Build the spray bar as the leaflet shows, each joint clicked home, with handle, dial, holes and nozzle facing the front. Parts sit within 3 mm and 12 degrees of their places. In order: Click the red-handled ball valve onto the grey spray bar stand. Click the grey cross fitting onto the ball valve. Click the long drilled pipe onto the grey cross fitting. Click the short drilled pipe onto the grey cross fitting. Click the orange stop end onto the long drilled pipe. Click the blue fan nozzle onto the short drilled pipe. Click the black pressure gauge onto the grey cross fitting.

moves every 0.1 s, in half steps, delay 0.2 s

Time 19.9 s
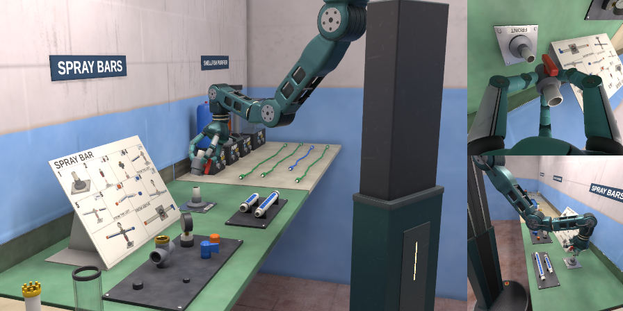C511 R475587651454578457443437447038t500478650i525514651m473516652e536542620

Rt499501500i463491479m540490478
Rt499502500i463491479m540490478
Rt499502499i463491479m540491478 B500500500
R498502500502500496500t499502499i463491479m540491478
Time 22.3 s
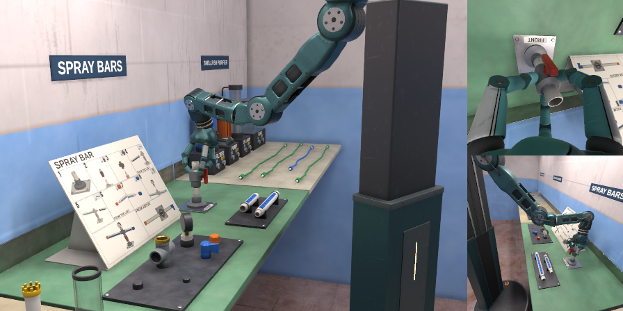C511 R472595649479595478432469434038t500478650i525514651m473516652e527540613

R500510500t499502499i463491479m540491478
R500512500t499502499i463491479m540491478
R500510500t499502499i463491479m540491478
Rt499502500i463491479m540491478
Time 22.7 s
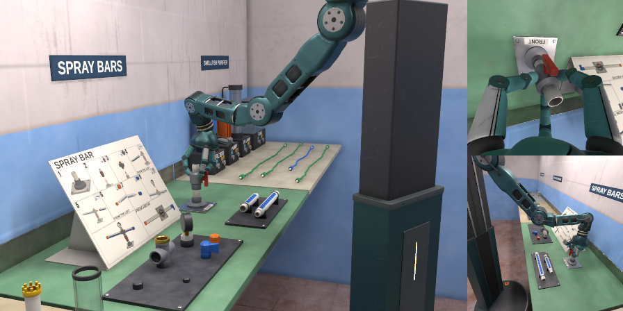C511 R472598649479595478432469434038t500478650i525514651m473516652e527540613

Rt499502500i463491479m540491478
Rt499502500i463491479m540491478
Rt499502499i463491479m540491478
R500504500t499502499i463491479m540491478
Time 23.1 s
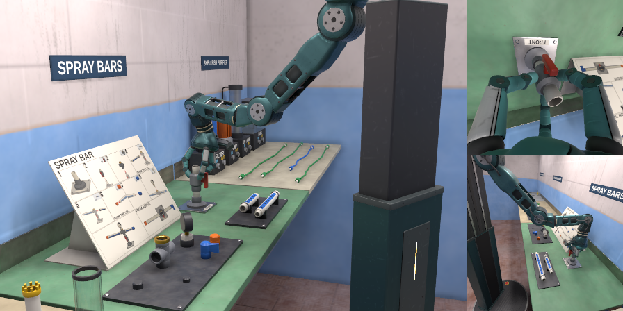C511 R472599649479595478432469434038t500478650i525514651m473516652e527540613

R500514500t499502499i463491479m540491478
R500520498t499502499i463491479m540491478
R500522498t499502499i463491479m540491478
R502530498t499501500i463491480m540491479
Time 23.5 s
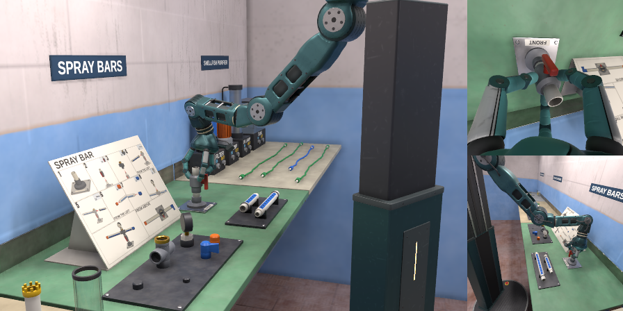C511 R472600649478595478432469434038t500478650i525514651m473516651e527540613

R502538500t499501501i463491481m540491479
R502538500500502498500t500516492i470483484m532481483
hold
hold
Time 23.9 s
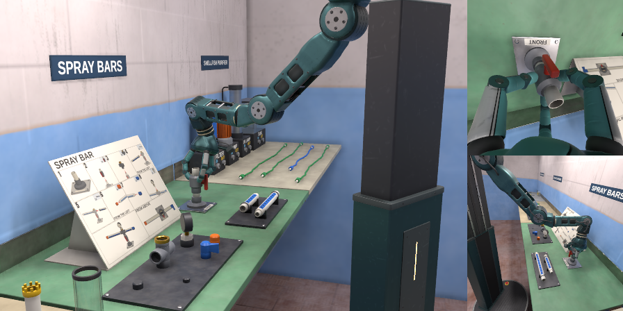C511 R472601649477595478432468434038t500478650i525514650m473516650e526539614

hold
R502524498
R502512498
R502502498500500494500
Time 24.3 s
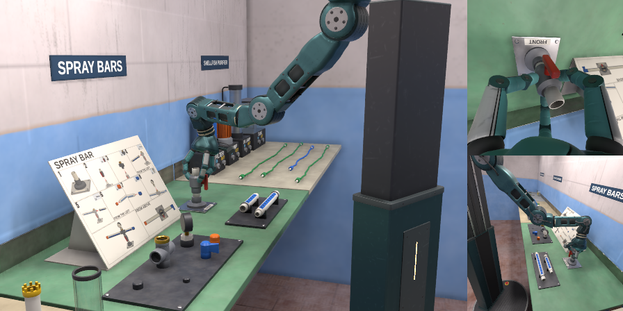C511 R472601649476595478432467434037t500479649i525514650m473516650e527540613

R502494498
R502494498i469482483
R502494500m533481482
Rt500514493
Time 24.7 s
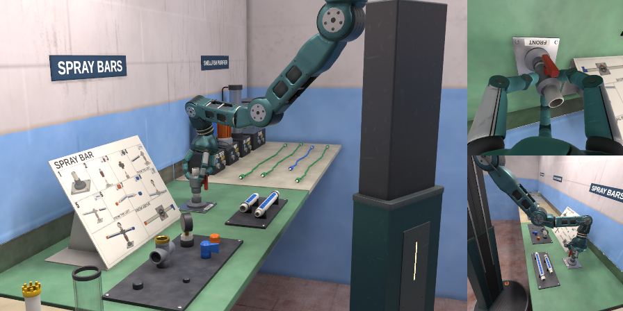C511 R472601649478595478432469434037t500479649i525514651m473516651e527541613

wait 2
R502498500
Rt500510495i476486488m526485488
Rt500504498i491495497m509495497
R500500500500500500500t500499500i501500500m500500501
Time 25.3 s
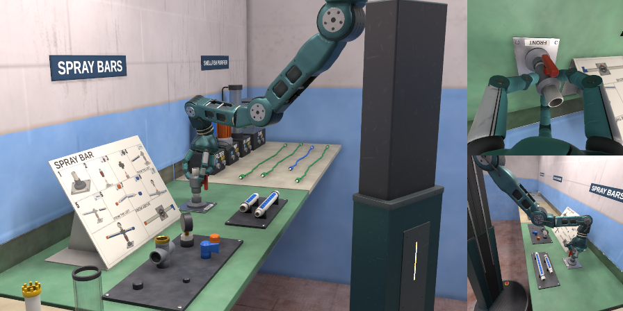C511 R472601649478595478432469434037t500480649i525514651m472516651e527540613

Rt500499500m499500500
Rt500498500i501501500m499501500
R500500498t500498500i501501500m499501499
Rt500492501i504503500m496502500
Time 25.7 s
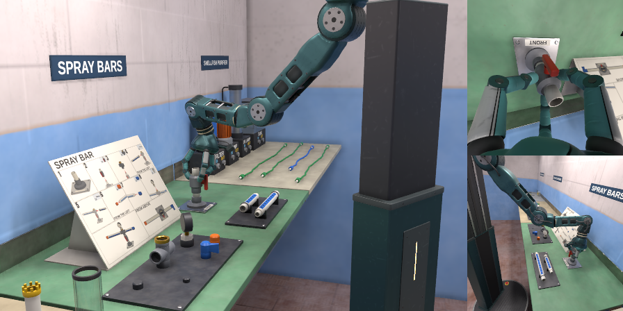C511 R472601650478595478432469434041t500478649i527515652m470517652e527540613

Rt500488502i507504500m493504500
Rt500488502i505503500m495503500
Rt500492502m498501500
R502498502t500494502i503501501
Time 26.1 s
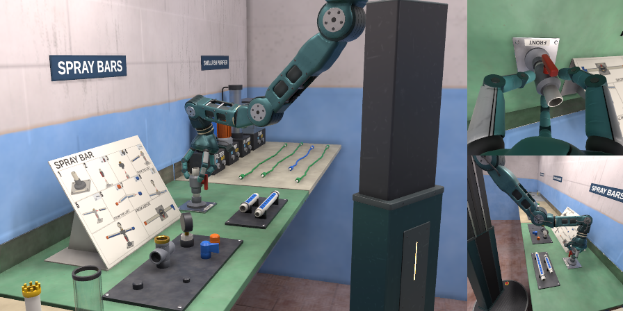C511 R472601649478595478432469434052t500470650i531518652m467519652e527540613

R504484504t500492501i505503501m497502501
R508466508
R512452512m498501500
R514446514
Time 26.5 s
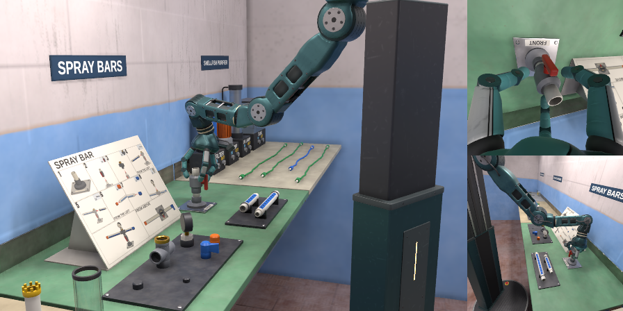C511 R472599650478595478432469434065t500460653i535520653m464521652e527540613

R510452512
R508466508
R504482504
hold
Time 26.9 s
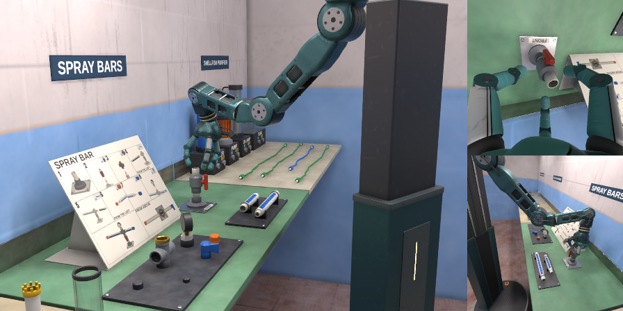C511 R475589652478595478432469434071t500456652i538522653m462522652e528540615

hold
hold
R488492500498506506500t500503500i496498499m503498500
R474484502498510514500t500512498i485492496m514492497
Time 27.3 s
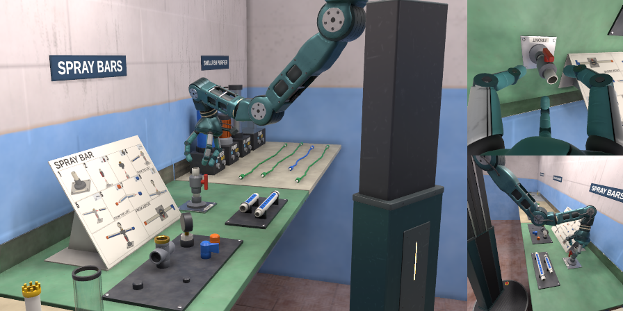C511 R475586653478595478432469434071t500456652i538522653m462522652e528540615

R462478504498516520500t500503499i496498499m504498499
R452472502498520524500t500498501i503502501m498501501
R448470498496524526500t500495501
R450474492494526526500
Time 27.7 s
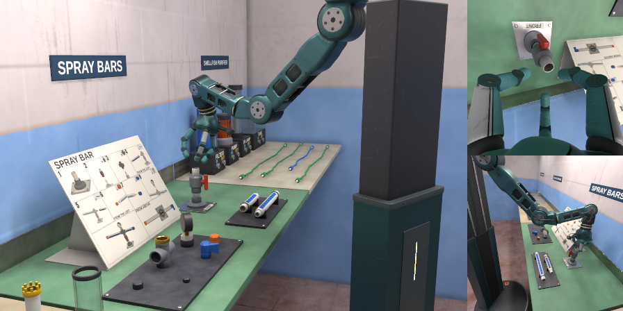C511 R469583653466592479430460441055t500462651i530517651m469518651e528539616

R454480482492528524500
R458486470490528524500
R466492460490528522500
R474500454488530520500
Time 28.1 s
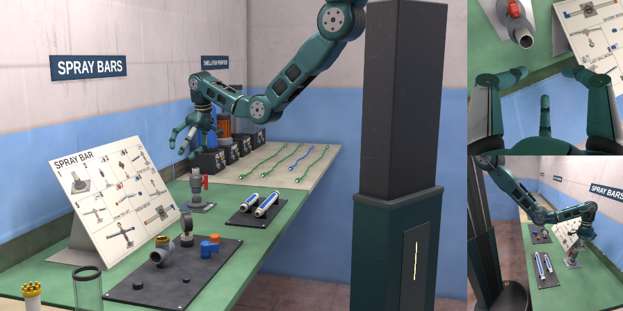C511 R458577651446583485428445457065t500458652i536521652m465520653e527539615

R478504446486530518500
R484508442486530516500
R492510440486532514500
R496510440484532512500
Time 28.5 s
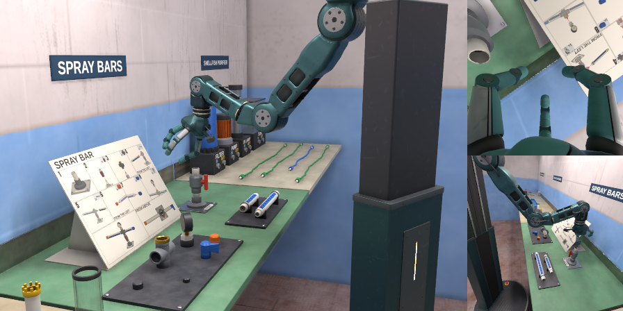C511 R451577640432573492430432479065t500458652i536521652m465520653e530544609

R499510436482532510500
R501510436480532510500
R505510434480532508500
R505508434480530506500
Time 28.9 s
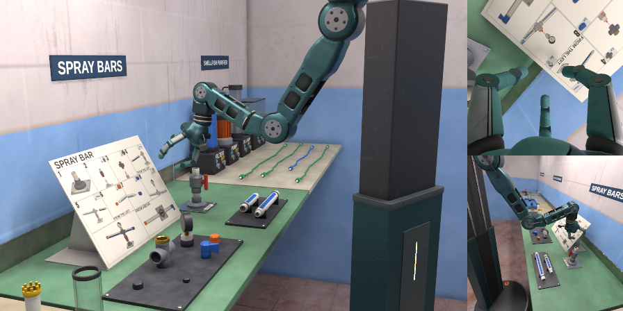C511 R450579627425566501434425504066t500458652i536521652m465520653e536551600

R505506434478530504500
R505504434478530502500
R507504434478530500500
R507506434478530500500
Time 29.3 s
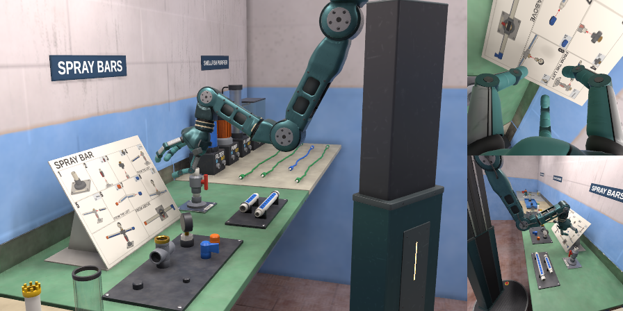C511 R451580613423564509441425530066t500458652i536521652m465520653e542555593

R507506434476530500500
R507504434476530502500
R507504434476530502500
R507504434476530500500
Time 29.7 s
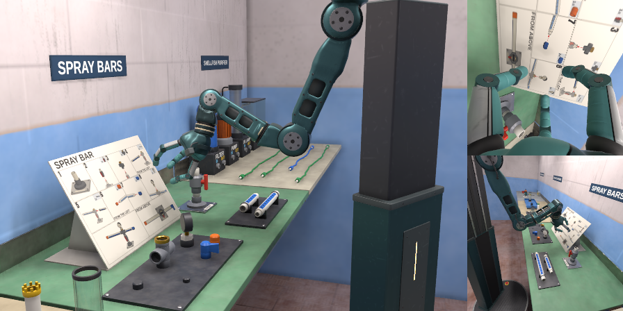C511 R453581599426566515451432555066t500458652i536521652m465520653e546558587

R507504434478530500500
R509504434478528500500
R509506436476528502500
R509504436476530502500
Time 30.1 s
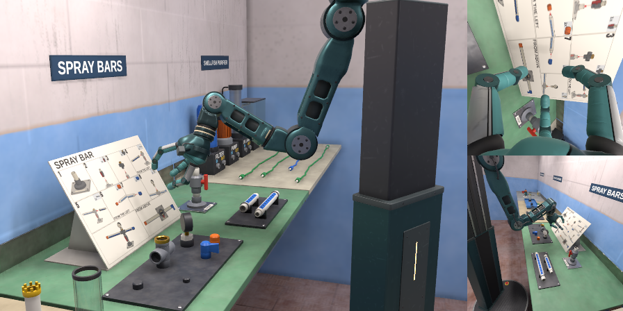C511 R455582584430568521466443575066t500458652i536521652m465520653e549559582

R509504436476530500500
R509504436476528500500
R511506438476528502500
R511506438476528502500
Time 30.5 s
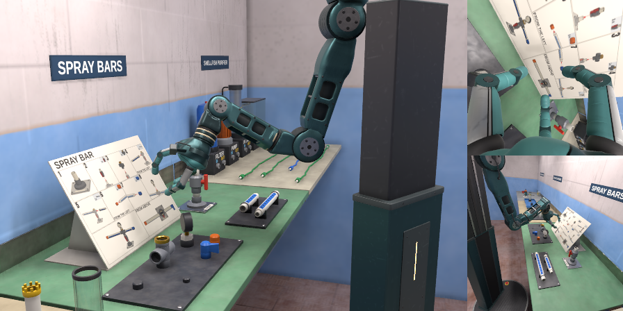C511 R457583570434572524485457589066t500458652i536521652m465520653e552560578

R513508438474528502500
R514508440474528502500
R514510440476528502500
R512512440476528502500
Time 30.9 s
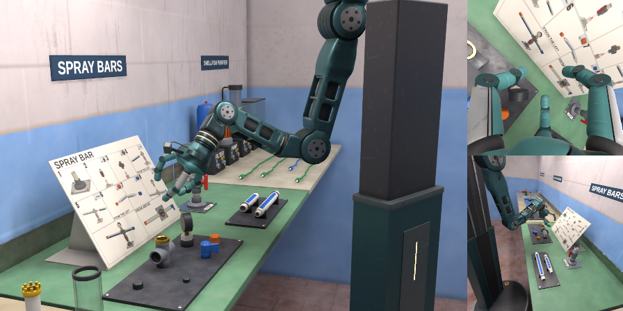C511 R460585557439575524506474596066t500458652i536521652m465520653e555561575

R512514442474528502500
R514516444474528502500
R516520446474526502500
R514520448474526502500
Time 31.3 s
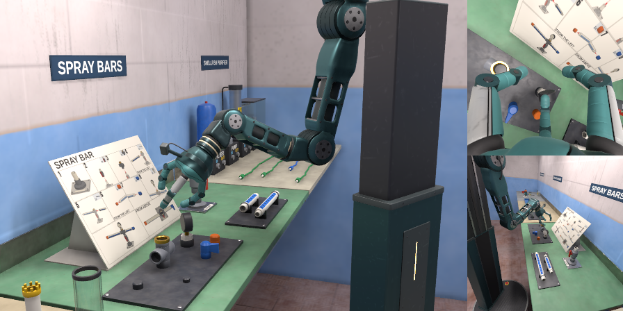C511 R462588544442579523527492596066t500458652i536521652m465520653e558561573

R514522450472526502500
R514522452472526502500
R514522456472522502500
R512520458474520502500
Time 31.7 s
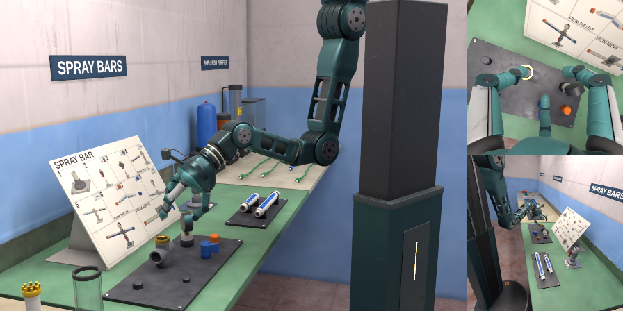C511 R465593532445582518546511588066t500458652i536521652m465520653e560561571

R508518468480516500500
R506512478486510500500
R504506488492506500500
hold
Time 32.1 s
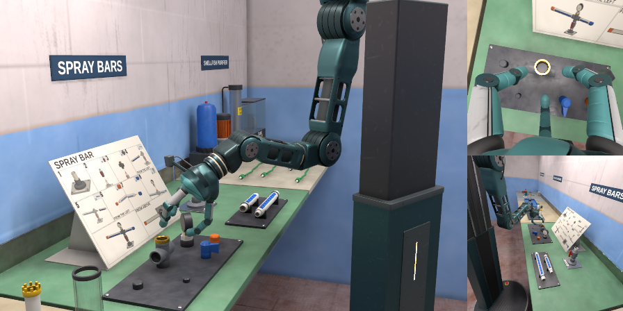C511 R467597524447584511557526578066t500458652i536521652m465520653e561562570

hold
hold
R490514502
R480528504
R476536504
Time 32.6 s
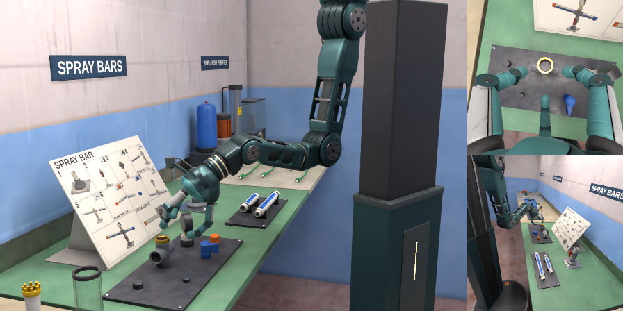C511 R468597523447584510558527577066t500458652i536521652m465520653e562562570

R478536504
R480534506
R480530504
R482528502
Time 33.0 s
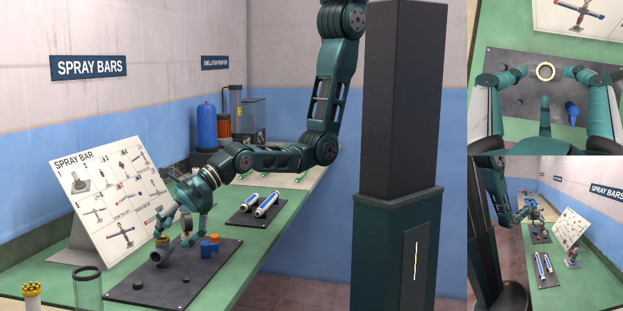C511 R463604524447584511558527577066t500458652i536521652m465520653e559561568

R484524504
R492514504
R496504500
hold
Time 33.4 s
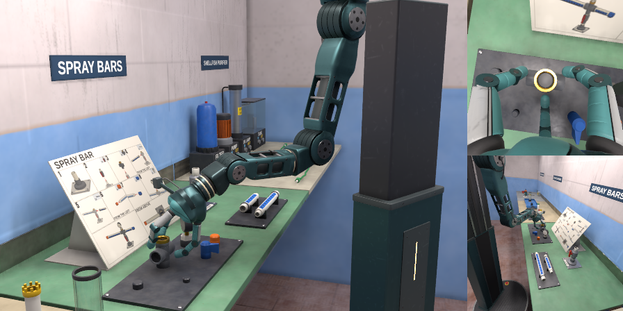C511 R459610525447584511558527577066t500458652i536521652m465520653e556560567

Rt500502500i499499500m501500500
Rt500505499i493496498m507496498
Rt500502500i498499500m502499500
Rt500504500i496498500m504498500
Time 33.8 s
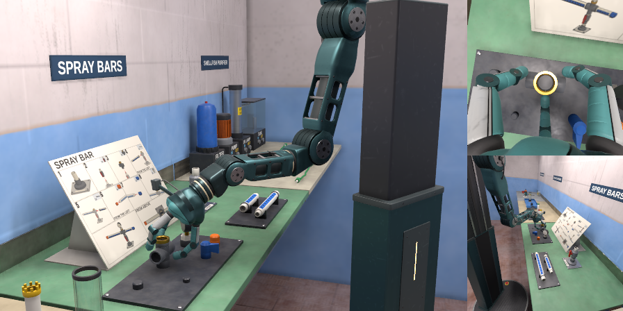C511 R459611525447584510558527577064t500459652i535520652m465520653e555560567

Rt500504501i497498501m503498501
hold
Rt500505500i496498500m504498500
Rt500505500i496498500m505497500
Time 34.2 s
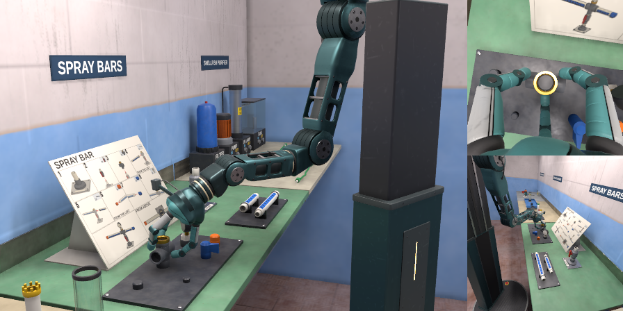C511 R459611525447584510558527577053t500465653i530517652m470517653e555560567

Rt500505500i496498500
Rt500505500i496498500m504497500
Rt500505500i496498500m505497500
Rt500505500i496498500m505497500
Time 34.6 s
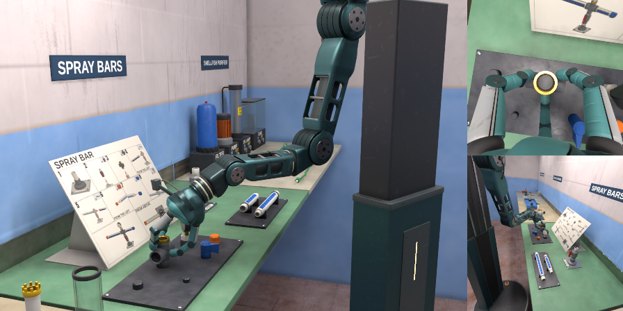C511 R459611525447584510558527577042t500471653i526515652m475515653e555560567

Rt500505500i496498500m501500500
Rt500506499i496498500
Rt500505498i494497498m508496497
Rt500514494i483490491m521488490
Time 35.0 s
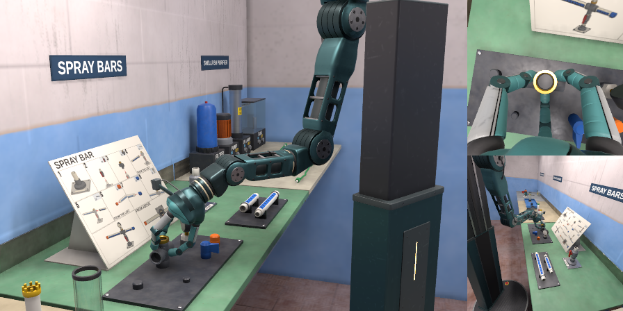C511 R459611525447584510558527577035t500475653i522513653m476514653e555560567

Rt500520491i476486486m527484485
hold
Rt500521490i477487487m528484484
Ri476487486m528484483
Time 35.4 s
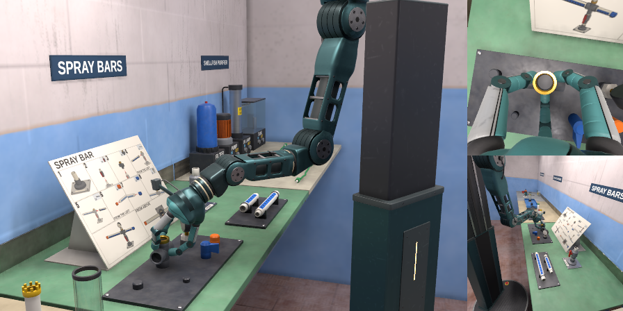C511 R459611525447584510558527577032t500477652i520512652m478513653e555560567

hold
R500498500t500523488i474485483m531482480
R500478500t500525487i471484481m534480478
R498456504i471484481
R494444518t500526486i470484480m535480476
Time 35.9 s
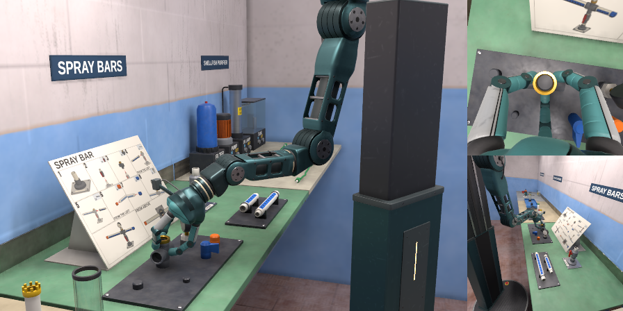C511 R459610525447584510558527577031t500477652i520511651m478513653e555560567

R490442536500502500500t500523488i473485483m532482480
R485446564500504498500t500518491i479489488m526485485
R481452586502504498500i479489488
R481456596502504498500i479489488
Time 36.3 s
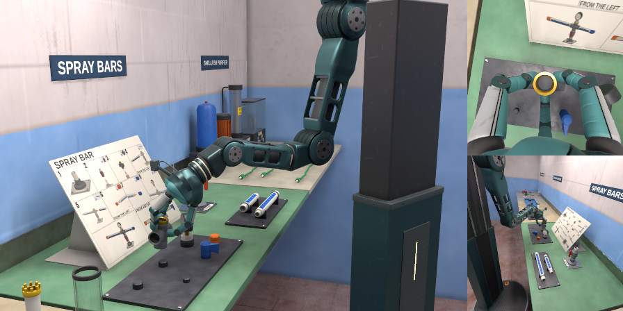C511 R457598530447584511559527576030t500477652i520511651m478513653e556560569

R483458598500504498500i479489488
R487460600i479489488
R493462602500504498500i478489488
R499464604t500519491i477489487m527484484
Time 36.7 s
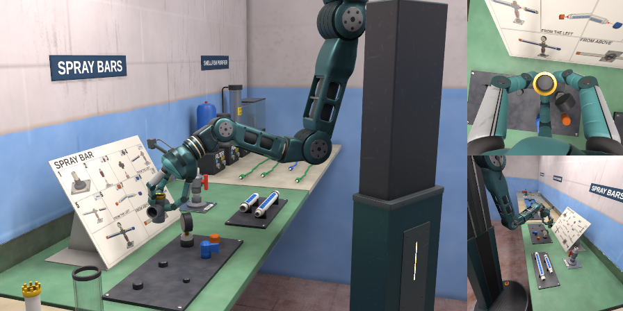C511 R454589551449585512561526575031t500477652i520511651m478513653e556561574

R503468604500502498500t500522489i474487485m530482481
R507472604500502498500t500524487i471485482m533481478
R509472606500502498500t500525486i470485480m534480476
R513472604500502498500i470485480
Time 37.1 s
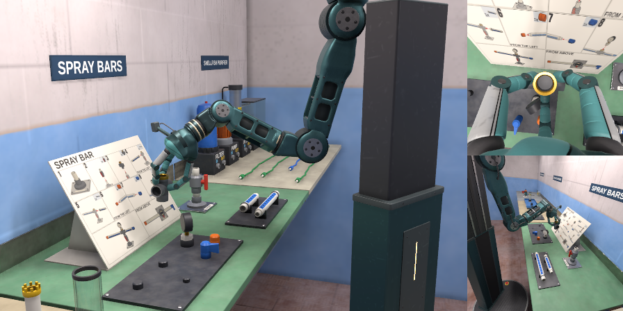C511 R454582573450586512563526574030t500477652i520511651m478513653e555561579

R515472604500502498500i470485481
R517474604t500525487i470485481m534480476
R517474604500500498500i470485481m534480476
R519474606i470485481m534480476
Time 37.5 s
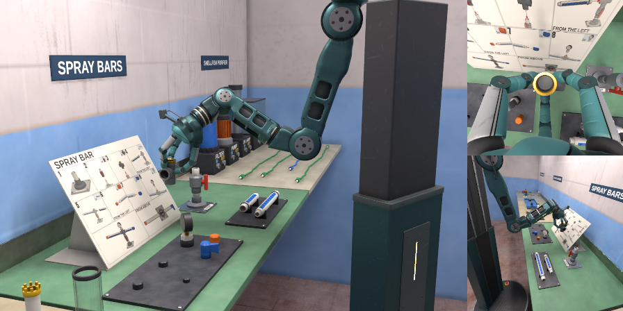C511 R457576596451586512564526573030t500477652i520511651m478513653e553560585

R523478604500502498500i470485481m534480476
R525478604500502498500i470485481m534480476
R527478602498500498500i470485481m534479476
R529482604i470486481
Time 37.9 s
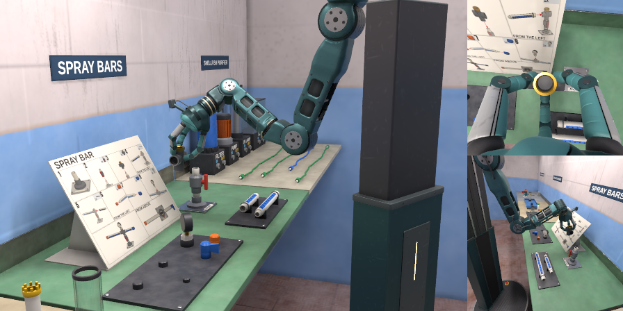C511 R461571619452587512564525573030t500478652i520511651m478513653e550558594

R529488602500500498500i470486481
R529500588i470486481m534479476
R525512568500500498500t499525487i470486481m534479476
R516526540t499525487i470486481m534479476
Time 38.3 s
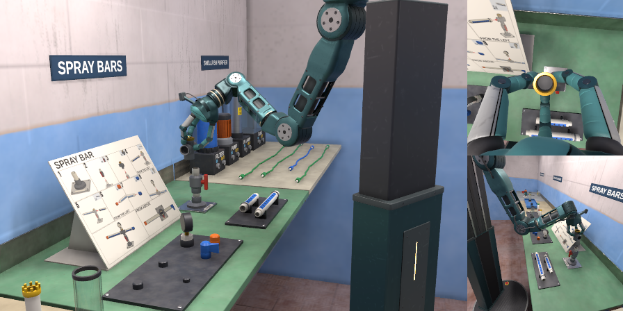C511 R467568641452587511564526573030t500478652i520511651m478513653e547554606

R506532516t499525487i469486481m534479476
R502524504t499525487i469486481m534479476
Rt499525487i469486481m534479476
Rt499525487i469486481m534479476
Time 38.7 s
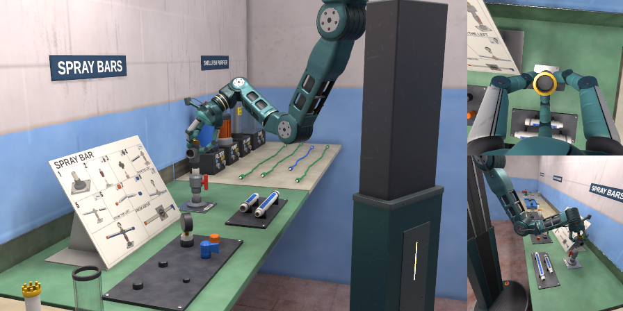C511 R470573648453588511564526573030t500478652i520511651m478513653e549553610

Rt499525487i469486481m534479476
R500500500t499525487i469486481m534479476
R502508498500502498500t499525487i469487481m535479475
R502516496498502496500t499524487i469487481m535479475
R502512496t499524487i469487481m535479475
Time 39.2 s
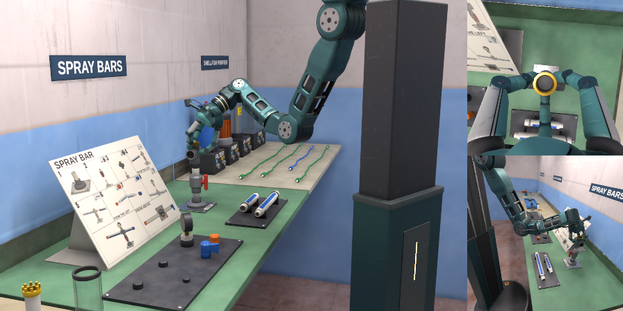C511 R470574648453588511564525573030t500478652i520511651m478513653e549554610

R500504500t499524487i469487481m535479475
Rt499524487i469487481m535479475
Rt499524487i469487481m535479475
Rt499524487i469487481m535479475
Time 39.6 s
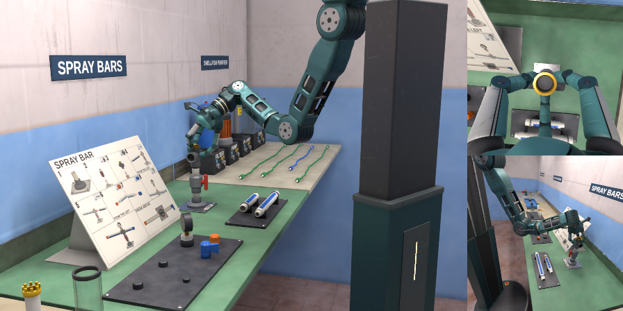C511 R471576648455589511565525572030t500477652i520511651m478513653e549554609

R500504500t499524487i470487481
R500508500t499524487i470487481m535479474
R502512498t499524487i470487481m535479474
R502512500t499524487i470487481m535479474
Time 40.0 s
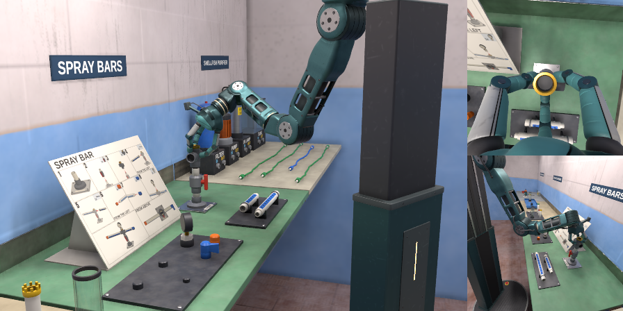C511 R470577648455589511565525572030t500477652i520511651m478513653e549554609

R500512500t499524487i470487481m535479474
R500510500t499524487i470487481m535478474
R500506500t499524488i470488482m535478474
R500502500t499524488i470488482m536478474
